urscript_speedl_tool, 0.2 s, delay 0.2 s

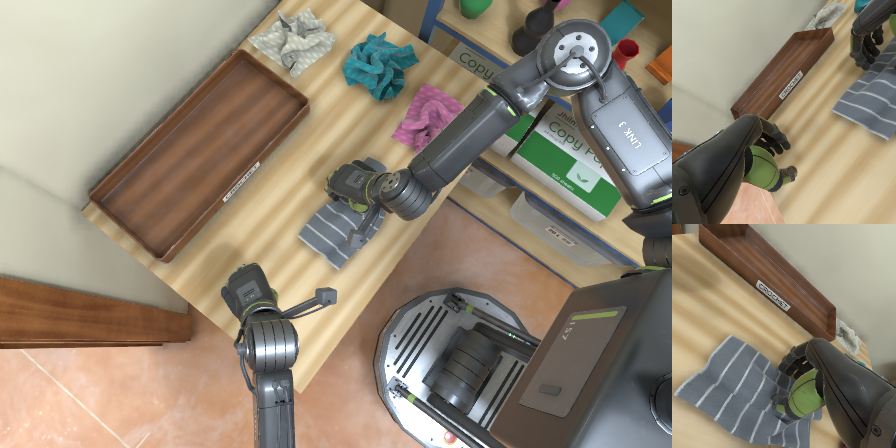R 31 884 275, 3 100 -3, -77 4 64, 35, tips 15 21 124, 21 72 125, 4 72 125, -13 72 122, -28 74 109. L -125 843 93, 0 100 -1, 53 -1 -85, 26, tips 15 -26 125, 21 -67 125, 4 -68 125, -12 -68 122, -28 -69 110. Base. Camera 933, 1 97 25, 100 -1 0

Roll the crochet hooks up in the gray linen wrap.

speedl(in_tool([-0.006, 0.002, 0.004, 0.03, -0.03, 0.00]), a=5) # right
rq_move(124) # right
set_thumb([0.000, -0.018, 0.001]) # right
set_index([0.000, 0.013, 0.001]) # right
set_middle([0.000, 0.017, 0.001]) # right
set_ring([0.000, 0.017, 0.000]) # right
set_little([0.005, 0.016, 0.000]) # right
speedl(in_tool([0.000, 0.000, 0.000, 0.00, 0.00, 0.00]), a=5) # left
rq_move(186) # left
set_thumb([0.000, 0.000, 0.000]) # left
set_index([0.000, 0.000, 0.000]) # left
set_middle([0.000, 0.000, 0.000]) # left
set_ring([0.000, 0.000, 0.000]) # left
set_little([0.000, 0.000, 0.000]) # left
set_base([0.000, 0.000, 0.00])
